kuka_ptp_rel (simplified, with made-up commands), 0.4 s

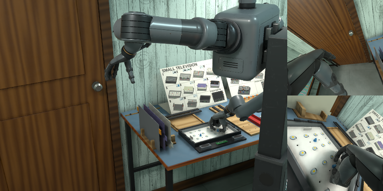R joints -37 17 -19 87 -40 -17 61, 277 -285 12, 0 0 -100, 98 -17 0, 10, tips 17 27 108, 26 65 108, 6 44 73, -13 41 65. L joints 84 86 -88 118 -116 54 -117, 530 199 437, 0 1 -100, -100 0 0, 96, tips 17 13 122, 29 -106 123, 6 -107 125, -18 -107 121. Torso joints 901. Base. Camera -432 1309 968, 56 -73 -39, -81 -59 -5

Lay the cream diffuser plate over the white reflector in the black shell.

R: PTP_REL {A1 -1.36, A2 2.53, A3 -1.69, A4 4.54, A5 2.49, A6 -2.92, A7 -0.57}
R: GRIP(10.5)
R: SET_middle({middle_x 0.0, middle_y -0.2, middle_z 1.0})
